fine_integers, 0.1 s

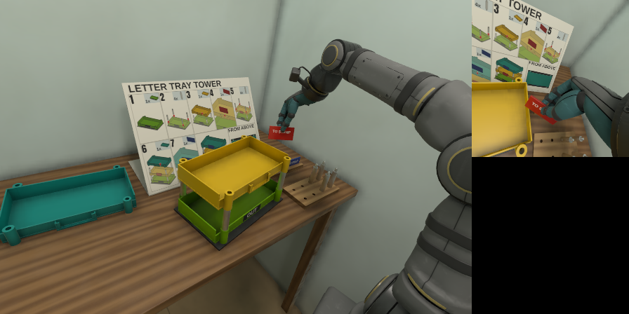R 447 -188 205, 6 31 -95, 72 -67 -18, 0, tips 12 33 104, 20 44 105, 5 44 106. Camera 172 360 450, 52 -68 -51, -75 -66 12
44668,-18787,20483,-26351,-11074,-2585,0,1214,3302,10442,1977,4414,10549,452,4405,10553

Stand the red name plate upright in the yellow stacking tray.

43854,-15879,19949,-25694,-12733,-2796,0,1457,4642,9923,1803,3684,10253,431,3705,10212
